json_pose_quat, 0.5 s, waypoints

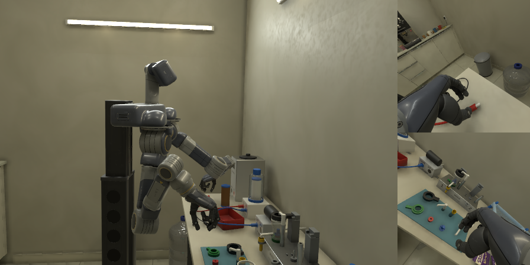R 273 -370 193, 1 0 -100, 99 16 1, 23, tips 15 28 124, 24 66 126, 7 66 125, -10 40 66, -21 40 59. L 295 549 59, -2 23 -97, 98 -17 -6, 24, tips 15 -27 124, 24 -66 125, 6 -66 125, -10 -40 66, -21 -39 59. Base. Camera 274 -1431 622, -2 99 -10, 100 3 2
{"right": {"position": [0.273, -0.370, 0.193], "rotation": [0.002, 0.648, 0.762, 0.001], "gripper": 0.023, "thumb": [0.015, 0.028, 0.124], "index": [0.024, 0.066, 0.126], "middle": [0.007, 0.066, 0.125], "ring": [-0.010, 0.040, 0.066], "little": [-0.021, 0.040, 0.059]}, "left": {"position": [0.295, 0.549, 0.059], "rotation": [0.096, -0.763, -0.636, -0.069], "gripper": 0.024, "thumb": [0.015, -0.027, 0.124], "index": [0.024, -0.066, 0.125], "middle": [0.006, -0.066, 0.125], "ring": [-0.010, -0.040, 0.066], "little": [-0.021, -0.039, 0.059]}, "base": [0.000, 0.000, 0.000]}

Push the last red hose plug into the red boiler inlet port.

{"right": {"rotation": [0.002, 0.648, 0.762, 0.002], "middle": [0.007, 0.065, 0.125]}, "left": {"position": [0.297, 0.550, 0.048], "rotation": [0.095, -0.762, -0.637, -0.072], "index": [0.024, -0.067, 0.125], "middle": [0.006, -0.067, 0.125]}}
